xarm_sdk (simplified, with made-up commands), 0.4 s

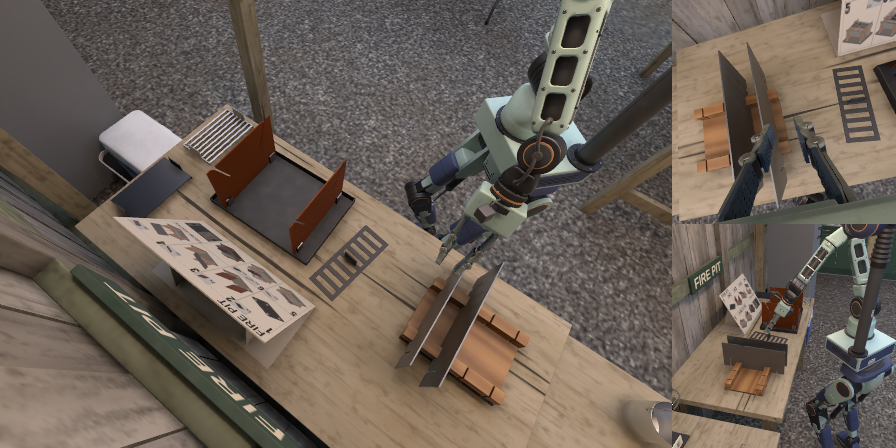R 349 337 224, 36 33 -87, 68 -73 1, 33. Base. Camera 689 525 906, -13 -42 -90, -98 19 6
arm.set_servo_cartesian([349.4, 336.8, 224.2, 179.6, -29.3, 43.4])
arm.set_gripper_position(203)
base.move(0.0, 0.0, 0.0)

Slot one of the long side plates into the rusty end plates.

arm.set_servo_cartesian([326.7, 373.3, 210.0, 180.2, -28.9, 43.1])
